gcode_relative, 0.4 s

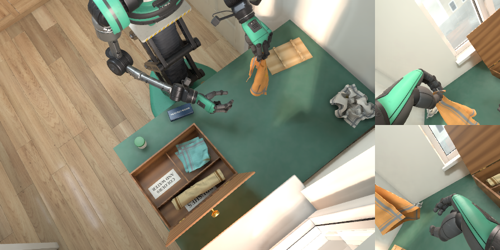R 507 2 953, 21 94 -27, 97 -22 -1, 34, tips 14 22 125, 24 71 126, 6 71 125, -10 40 66, -21 39 60. L 536 119 1204, 31 0 -95, -95 3 -31, 0, tips 16 -43 123, 24 -57 125, 6 -57 125, -10 -43 56, -22 -42 51. Base. Camera 951 -352 2203, -34 11 -93, 59 80 -12

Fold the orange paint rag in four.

T1 G91 G1 X5.4 Y15.8 Z24.1 A-8.1 B5.1 C8.0 S31.9
T1 M100 (index) 0.0 -1.1 0.0
